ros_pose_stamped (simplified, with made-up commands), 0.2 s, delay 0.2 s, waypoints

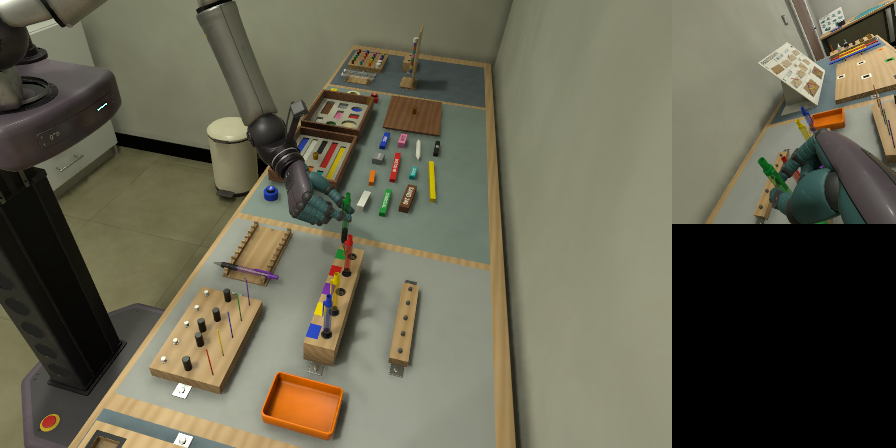R 640 70 153, 91 0 -42, 1 -100 0, 0, tips 16 36 124, 16 57 126, 6 44 66, -10 42 59, -21 40 54. Base. Camera 752 -544 649, -16 75 -64, 97 25 5
pose: {position: {x: 0.6404, y: 0.0702, z: 0.1527}, orientation: {x: 0.842, y: 0.003, z: 0.539, w: 0.000}}
gripper: {position: 0.0000}
thumb: {thumb_x: 0.0161, thumb_y: 0.0364, thumb_z: 0.1238}
index: {index_x: 0.0164, index_y: 0.0573, index_z: 0.1257}
middle: {middle_x: 0.0063, middle_y: 0.0442, middle_z: 0.0665}
ring: {ring_x: -0.0096, ring_y: 0.0417, ring_z: 0.0593}
little: {little_x: -0.0213, little_y: 0.0404, little_z: 0.0537}
base: {forward: 0.0000, left: 0.0000, turn_left: 0.000}

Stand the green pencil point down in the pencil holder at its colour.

pose: {position: {x: 0.6553, y: 0.0701, z: 0.1486}, orientation: {x: 0.826, y: 0.002, z: 0.564, w: -0.001}}
gripper: {position: 0.0001}
thumb: {thumb_x: 0.0169, thumb_y: 0.0415, thumb_z: 0.1222}
index: {index_x: 0.0171, index_y: 0.0522, index_z: 0.1242}
middle: {middle_x: 0.0062, middle_y: 0.0440, middle_z: 0.0663}
ring: {ring_x: -0.0097, ring_y: 0.0419, ring_z: 0.0593}
little: {little_x: -0.0206, little_y: 0.0401, little_z: 0.0529}
base: {forward: 0.0000, left: -0.0005, turn_left: 0.000}
